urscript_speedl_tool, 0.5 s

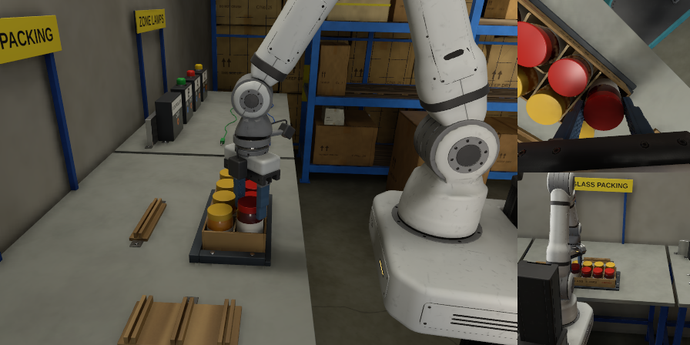R -8 374 671, 0 100 0, 68 0 -73, 53. Base. Camera 479, 1 41 91, 100 -2 0

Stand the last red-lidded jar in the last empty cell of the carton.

speedl(in_tool([0.000, 0.001, 0.033, 0.00, 0.00, 0.00]), a=5)
rq_move(158)
set_base([0.000, 0.000, 0.000])
